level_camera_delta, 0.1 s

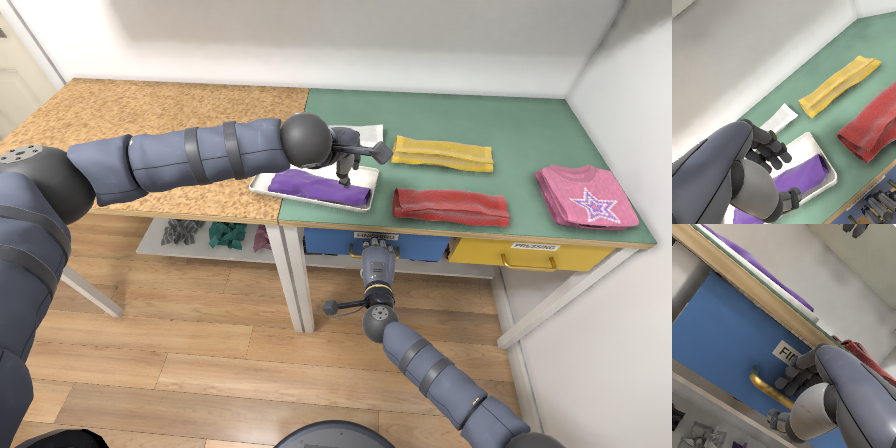R 82 703 444, 3 77 64, 4 -64 77, 25, tips 15 27 125, 21 67 125, 4 67 126, -12 68 121, -27 70 109. L 27 449 481, 13 98 14, -28 17 -94, 31, tips 15 -24 124, 21 -69 125, 4 -69 126, -12 -70 121, -28 -72 110. Base. Head 5 52. Camera 1401, 0 79 62, 100 0 0

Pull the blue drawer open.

R500506503500500500501t500500500i500500500m500500500r500500500l500500500 L500500500500500500501t500500500i500500500m500500499r499500500l500500500 B500500500
